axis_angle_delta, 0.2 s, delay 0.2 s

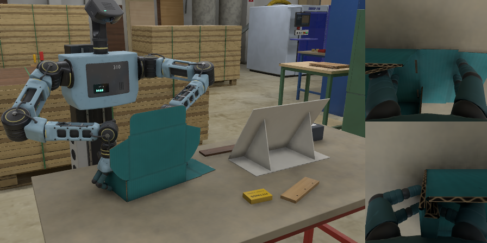R 419 -158 798, 1 -2 -100, -2 100 -2, 10, tips 19 -13 109, 19 13 109, -19 13 109, -19 -13 109. L 408 113 820, 0 -1 -100, -2 100 -1, 112, tips 19 66 131, 19 -65 131, -19 -66 131, -19 66 131. Base. Camera 1470 -635 1388, -76 58 -28, 61 79 0

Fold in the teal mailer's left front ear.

right position: 0.0 -0.2 -1.4; rotation: -0.85 0.45 -0.29 1.1; gripper: 0.0; thumb: 0.0 0.0 0.0; index: 0.0 -0.4 -0.2; middle: 0.0 -0.4 -0.2; ring: 0.0 -0.1 0.1
left position: 2.1 3.2 0.2; rotation: -0.71 0.63 -0.33 0.2; thumb: 0.0 0.0 0.0; index: 0.0 -0.3 -0.1; middle: 0.0 0.0 0.0; ring: 0.0 0.0 0.0
base: 0.0 0.0 0.0
